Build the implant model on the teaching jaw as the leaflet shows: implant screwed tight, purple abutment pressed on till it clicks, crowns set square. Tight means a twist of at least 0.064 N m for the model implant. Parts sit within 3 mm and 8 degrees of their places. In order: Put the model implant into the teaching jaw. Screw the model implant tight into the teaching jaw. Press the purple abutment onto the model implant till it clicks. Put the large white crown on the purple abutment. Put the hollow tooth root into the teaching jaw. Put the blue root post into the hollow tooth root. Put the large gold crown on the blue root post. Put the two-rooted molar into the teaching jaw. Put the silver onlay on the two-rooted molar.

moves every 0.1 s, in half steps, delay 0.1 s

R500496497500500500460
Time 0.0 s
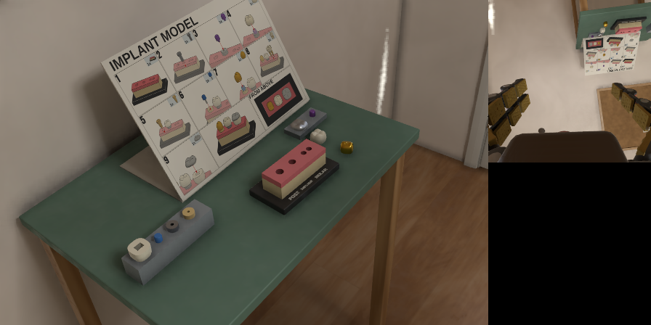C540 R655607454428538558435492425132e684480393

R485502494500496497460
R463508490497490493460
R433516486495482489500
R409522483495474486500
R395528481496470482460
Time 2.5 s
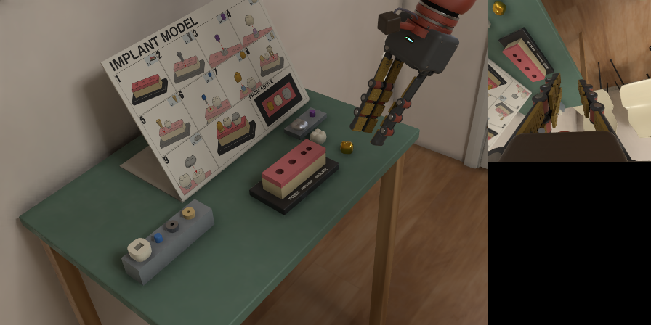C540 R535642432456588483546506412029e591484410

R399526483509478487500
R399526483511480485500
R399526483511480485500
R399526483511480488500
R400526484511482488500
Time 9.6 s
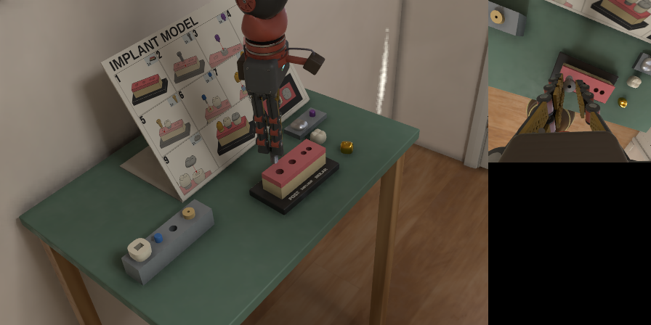C540 R498656450500600500529500596020e553507407

R533496519500466500500
R525504513500476500500
R517512507500486500500
R510512503500494500500
R503506502
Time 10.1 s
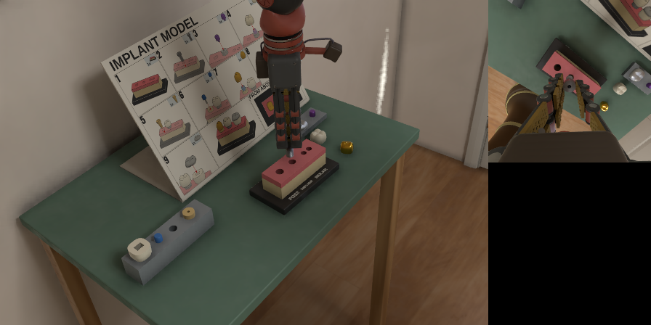C540 R505658454500600500505500600020e556507410

hold
hold
hold
hold
hold
hold
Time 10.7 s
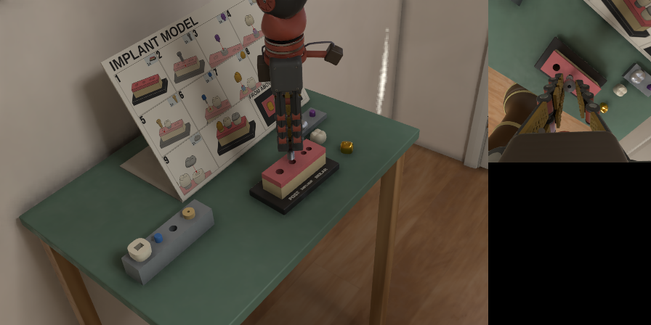C540 R505659454500600500504500600020e556508410

R506494499
hold
hold
R504496501500498500500
hold
hold
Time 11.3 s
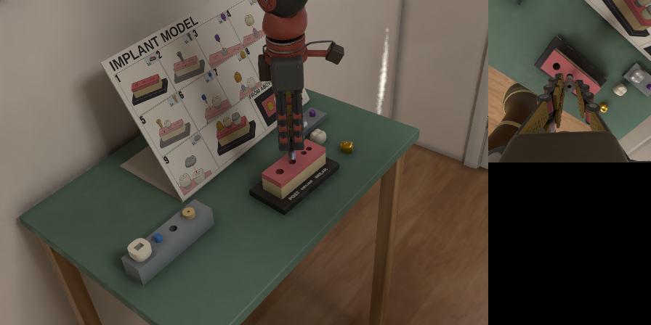C540 R505659454500600500503500600020e556508410

R503500500
R504506501
R504510501500500503500
R503512502
R503518500
R503526500
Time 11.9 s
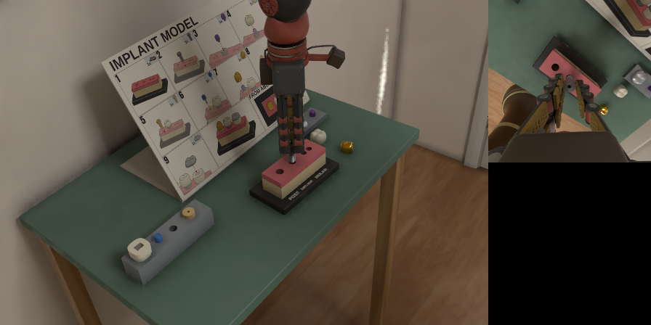C540 R505661454499600500503500600020e556509411

R503530500
R503526500500508500500
R503514500500544500500
R503502500502582501500
R503498500502602501500
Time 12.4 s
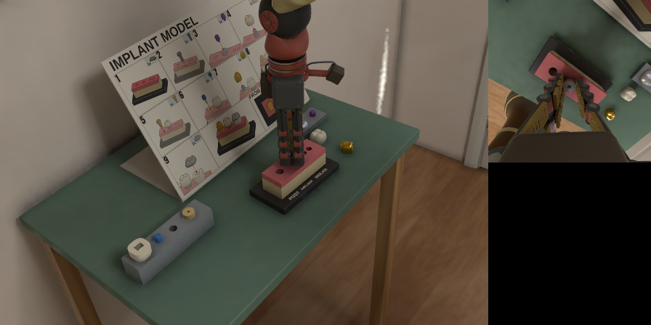C540 R505668454500600500508500600020e554515412

R503498500500606500500
R503498500500608500500
R503498500499608502500
R503498500500608503500
R503498500502608501500
